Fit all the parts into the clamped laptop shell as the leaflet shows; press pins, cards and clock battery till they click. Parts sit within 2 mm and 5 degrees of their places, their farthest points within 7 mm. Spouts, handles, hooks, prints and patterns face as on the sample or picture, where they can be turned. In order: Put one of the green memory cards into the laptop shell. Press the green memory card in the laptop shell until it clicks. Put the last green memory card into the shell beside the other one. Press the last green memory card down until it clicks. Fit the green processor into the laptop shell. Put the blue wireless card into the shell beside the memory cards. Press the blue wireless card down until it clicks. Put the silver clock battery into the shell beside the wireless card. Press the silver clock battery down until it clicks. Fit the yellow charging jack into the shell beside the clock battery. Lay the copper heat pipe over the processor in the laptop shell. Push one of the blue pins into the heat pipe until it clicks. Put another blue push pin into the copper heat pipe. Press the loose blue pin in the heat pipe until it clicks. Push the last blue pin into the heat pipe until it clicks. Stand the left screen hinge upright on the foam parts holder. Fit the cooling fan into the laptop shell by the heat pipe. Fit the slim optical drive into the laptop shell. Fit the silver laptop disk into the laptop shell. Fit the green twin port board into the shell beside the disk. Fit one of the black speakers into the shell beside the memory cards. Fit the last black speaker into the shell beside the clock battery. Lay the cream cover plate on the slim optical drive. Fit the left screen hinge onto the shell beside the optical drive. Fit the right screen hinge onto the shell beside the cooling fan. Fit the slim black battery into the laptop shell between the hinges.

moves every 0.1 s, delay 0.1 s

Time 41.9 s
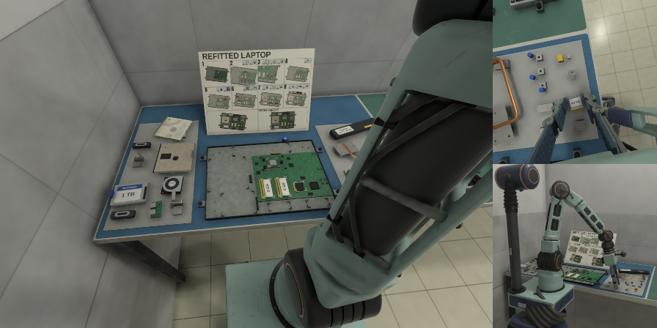C552 R600633327525597504519500402038e535504281 E494552

hold
hold
hold
hold
R500500500500500500494
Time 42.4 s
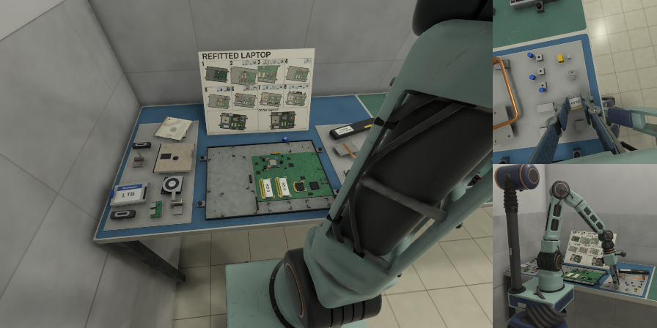C552 R600633327525597504519500402028e535504281 E494552

Re497500503
hold
Re494501505
R499497500
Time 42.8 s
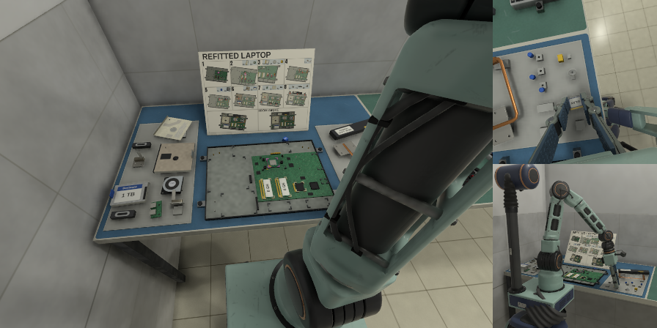C552 R600633327525597505519500402028e534505282 E494552

R496490500
R486487501
R469488503500501500500
R457493504500502500500
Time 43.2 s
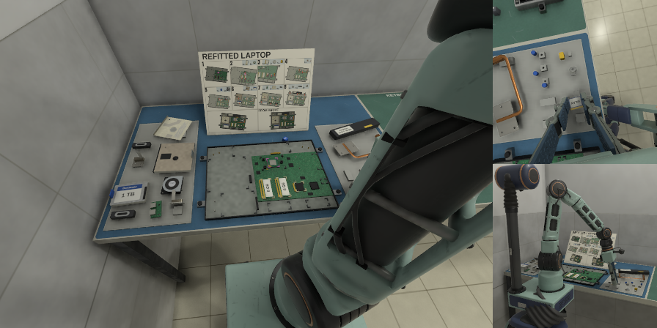C552 R596629328525597505519500402028e534503276 E494552

R453496504500503500500
R452497504500503500500
R451498504500503501500
R451498504500503501500
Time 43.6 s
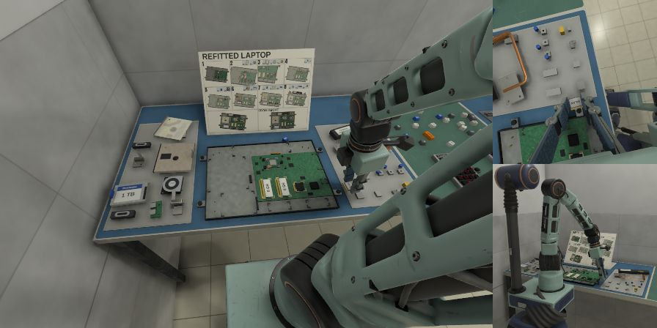C552 R572627330527596504515500401028e541503260 E494552

R450498504500503501500
R452499503
R455500503499502502500
R462504503499503502500
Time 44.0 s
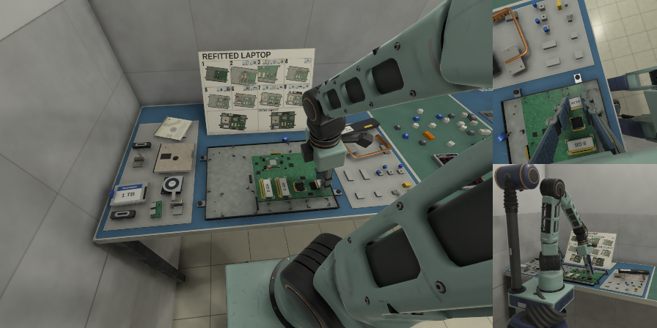C552 R554626331527596503512500401028e541503260 E494552

R471508503
R483510502
R493510501
R498507500
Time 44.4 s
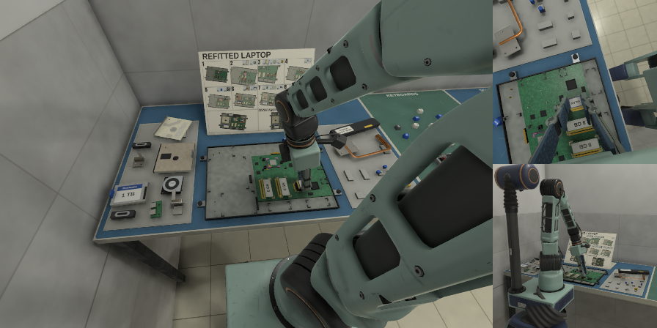C552 R543630332526597502510499400028e535502266 E494552

R500503500
hold
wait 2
R500501500
R500503500
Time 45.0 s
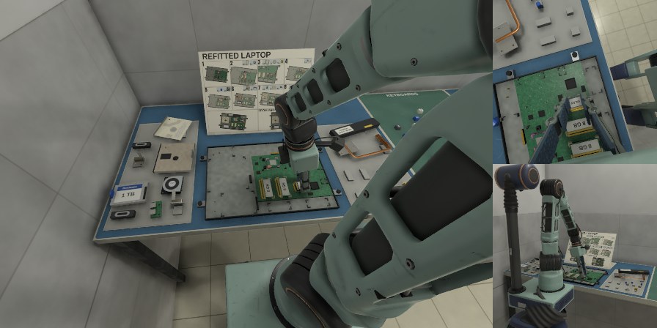C552 R543631332526597502510499400028e534502267 E494552

R500504500
R501503501500500499510
R501502500500500499505
hold
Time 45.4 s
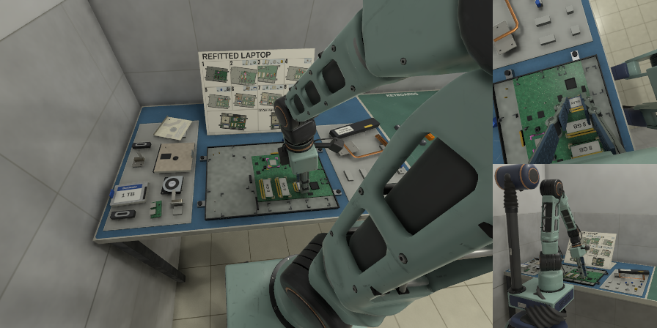C552 R543632332526596502510499400028e533502268 E494552

hold
hold
hold
R499497500500500502500
R499494500500500505500
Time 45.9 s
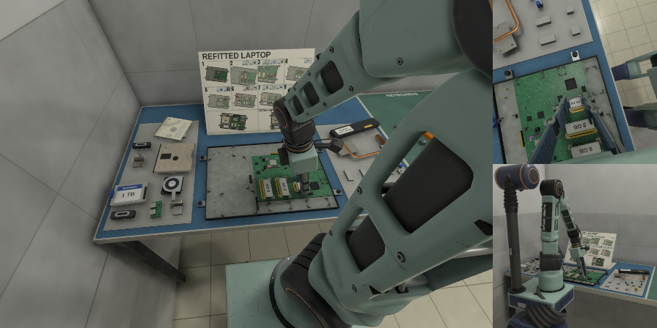C552 R543632332526596502510499400033e534502268 E494552

R500495500499500508500
R501499500499500511500
R500501500499500513500
R500501500499500513500
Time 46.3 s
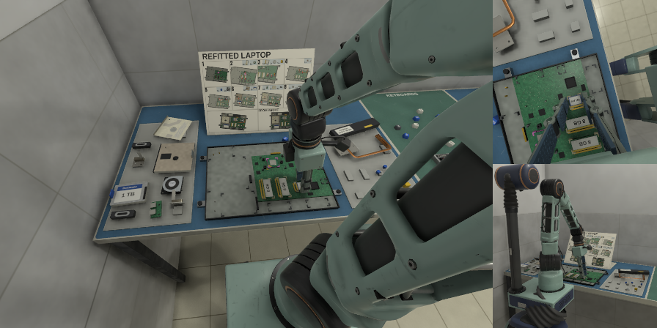C552 R543631332513599501510500400033e537502265 E494552

R500501501499500510500
R500500501500500506500
hold
hold
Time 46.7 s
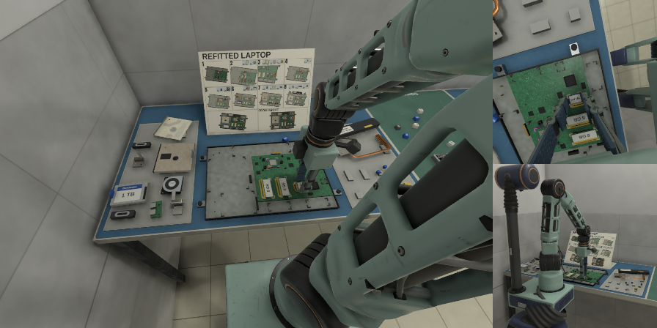C552 R543631332500600500510500400033e537502266 E494552

hold
R500500500500500500477
hold
hold
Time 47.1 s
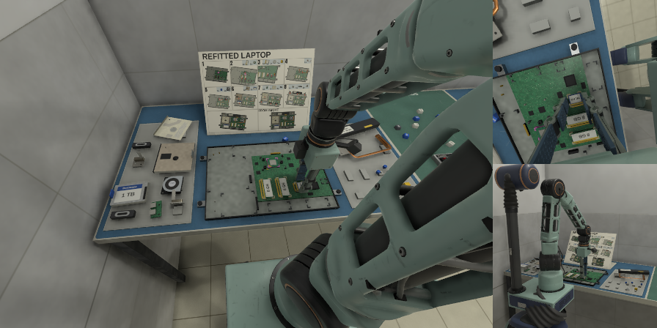C552 R543631332500600500510500400029e537502266 E494552

hold
hold
hold
R500502500
R500505500
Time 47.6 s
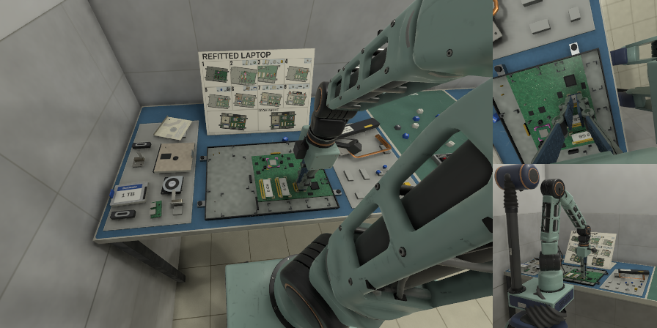C552 R543631332500600500510500400010e536502266 E494552

R500508500
R500509500
R500510499
R500513499
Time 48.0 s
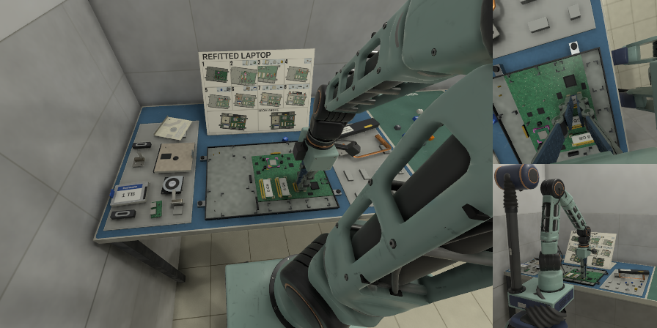C552 R543632333500600501510501400010e535502268 E494552

R500514499
R500514500499500500500
hold
hold
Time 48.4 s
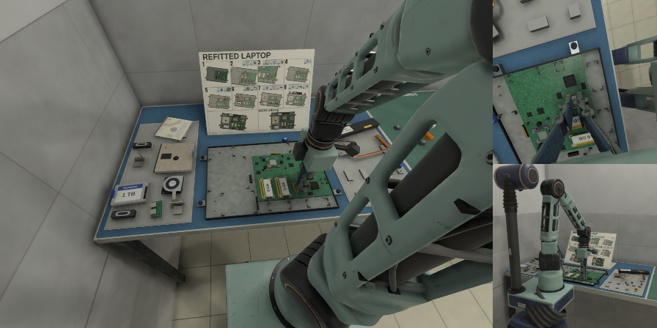C552 R543633333499600500510501400010e535502270 E494552

R500506499
R503498499
R514488499500501503500
R528481498499501506504
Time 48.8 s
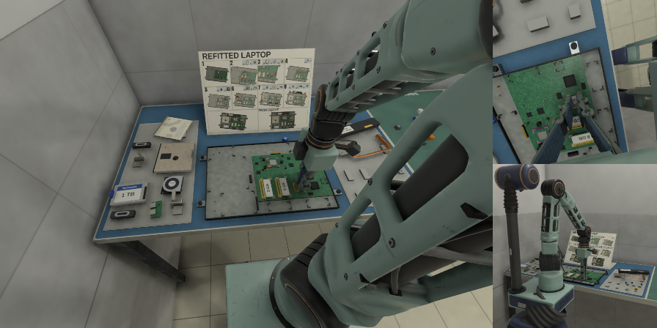C552 R543632332500600500510500400010e536502267 E494552

R539486497499501509500
R546495497498501510505
R549499497498501511500
R550500498498501511500
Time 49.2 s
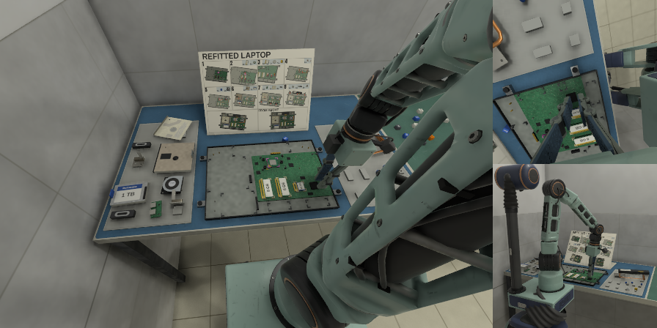C552 R562626331485599498507499400017e533504278 E494552

R550500498499501510500
R551500498499501510505
R551500497499501510500
R550500497498502510500
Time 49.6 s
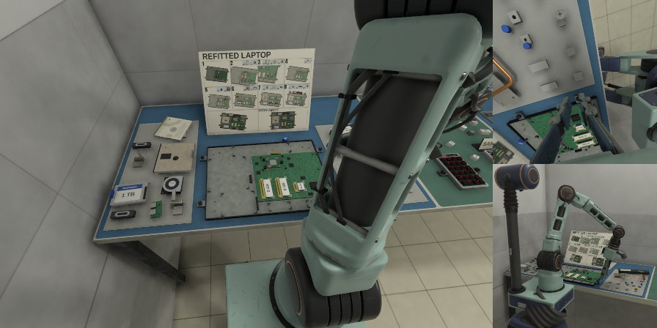C552 R581626330470595497506498400022e536511300 E494552

R550499497498502511500
R550500497499501511505e552536529
R548500496499502510500e552536520
R544501497499502509500e550535511
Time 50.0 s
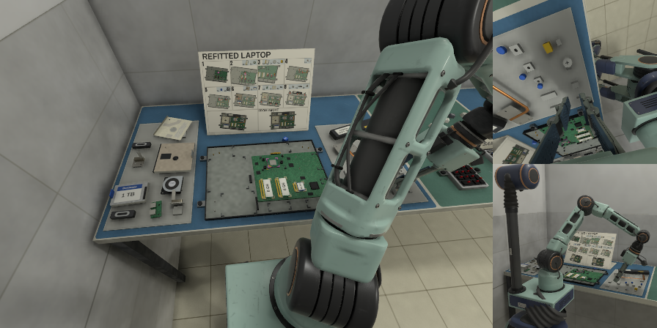C552 R606626329452588495504497400027e563530319 E494552

R535506498499501507500
R525510499499501505500
R513510500
R505509500
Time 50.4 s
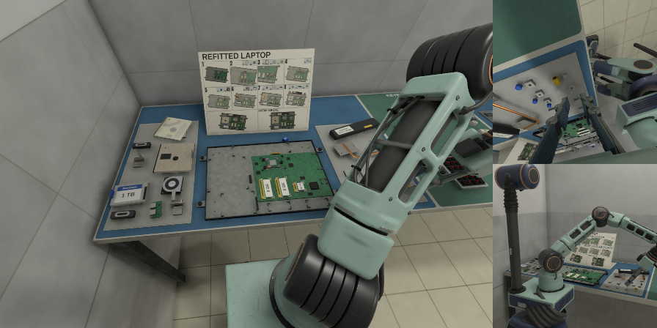C552 R620629328443582494503495400027e578541320 E494552

R500505500
hold
R500500500
hold
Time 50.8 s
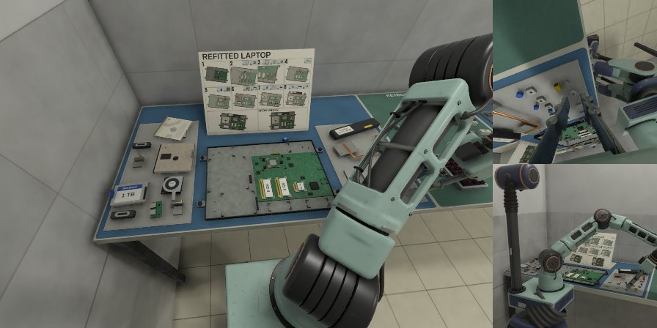C552 R620631328443582495503495400027e578541321 E494552

R500501500
R498504500500499499500
R496507500
R496507500
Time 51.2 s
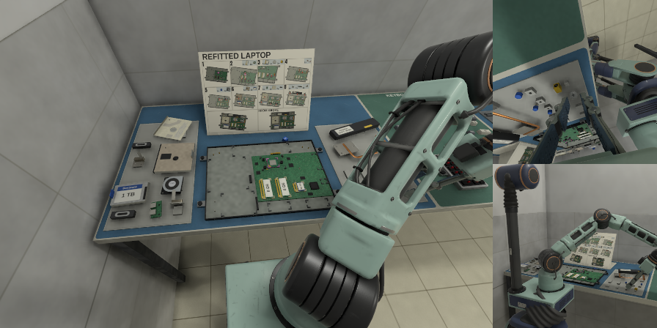C552 R620632328444583494503495400027e577541321 E494552

R497507500
R497504500
R498502500
hold
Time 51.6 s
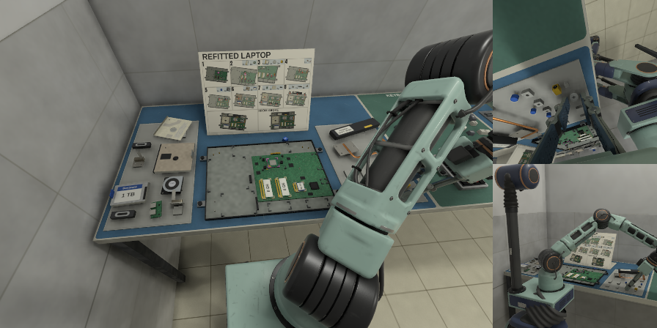C552 R618634328444583494503495400027e577541321 E494552

R500501500
R500501500499500500486
R500500500
hold
hold
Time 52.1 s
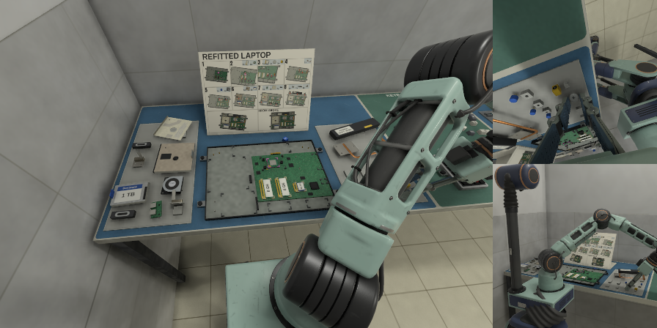C552 R618635328444583494503494400019e577541322 E494552

hold
R500500500501500500494
R500496500
R500489500
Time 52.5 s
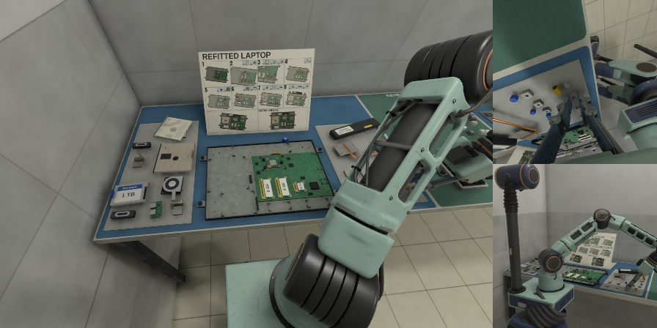C552 R618635328444583494503495400018e577541322 E494552

R490485500500499497500
R474485502500499493500
R461488503501499490500e448463493
R455494503501498489500e443463487
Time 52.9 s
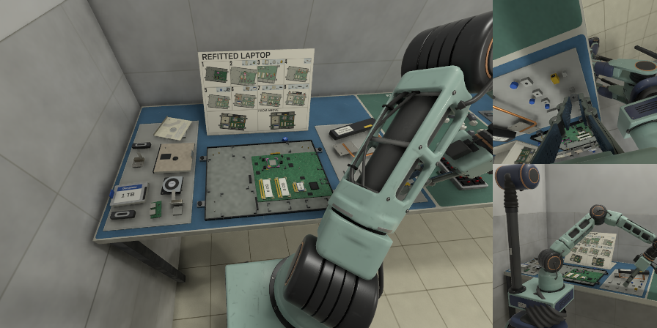C552 R611628329451587495504496400018e563529319 E494552

R451498504501498489500e442463479
R450499504501498488500e445465470
R452499503502498488500e450468461
R452499503502498488500
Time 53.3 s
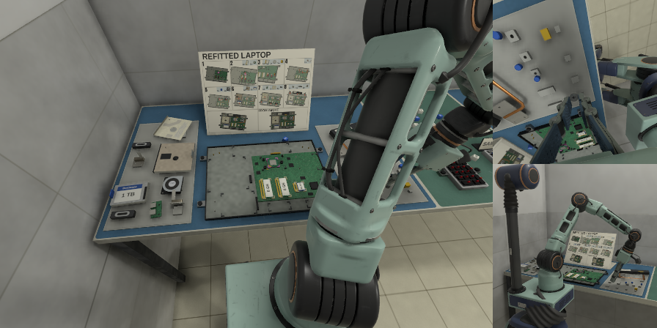C552 R592627330465594496505497400018e544517310 E494552

R451499504501498488500
R451498504501498488500e488477432
R452499504502498489500
R455499504502499490500
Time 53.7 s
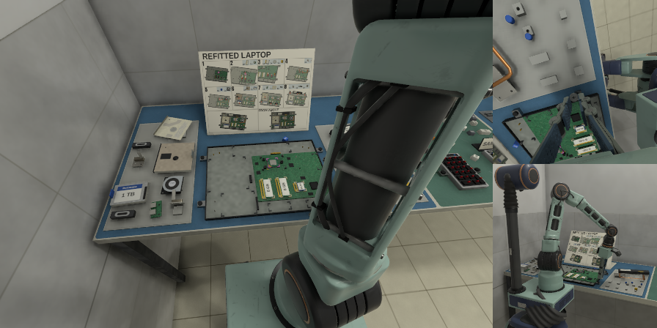C552 R569626332487599498508499400018e532503277 E494552

R460502504502499491500
R470506503501499493500
R482509502501500496500
R493510501
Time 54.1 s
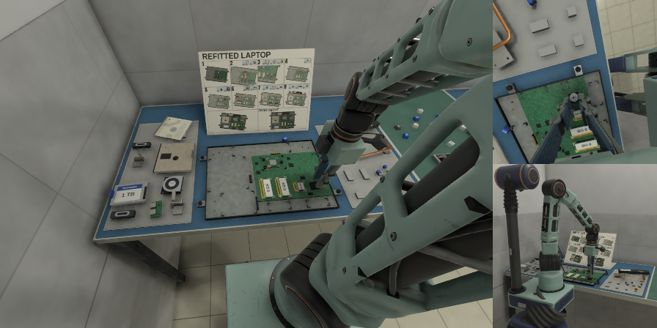C552 R553628333500600500510500400018e537502267 E494552

R499507499
hold
hold
hold
